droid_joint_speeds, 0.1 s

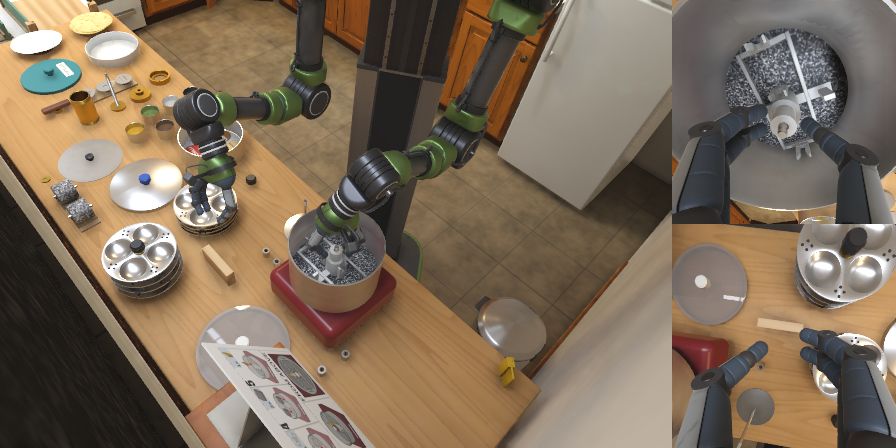R joints 30 -4 122 44 -101 89, 468 -349 201, 33 -11 -94, -36 -93 -1, 35, tips 0 -26 146, 12 25 147, -12 25 147. L joints -29 13 105 19 -85 153, 499 -50 205, -3 3 -100, 49 -87 -4, 36, tips 0 27 146, 12 -26 146, -12 -26 147. Torso joints 778. Base. Camera 1082 37 1064, -60 -10 -79, -22 97 5

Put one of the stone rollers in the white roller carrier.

[0.29, 0.14, -0.37, -0.42, -0.40, -1.39, 0.44, 0.000, -0.019, 0.006, 0.000, 0.017, 0.011, 0.000, 0.017, 0.006, 0.01, 0.23, 0.30, 0.06, -0.55, 0.10, 0.71, 0.000, 0.000, 0.000, 0.000, 0.000, 0.000, 0.000, 0.000, 0.000, 0.000, 0.000, 0.000, 0.00]
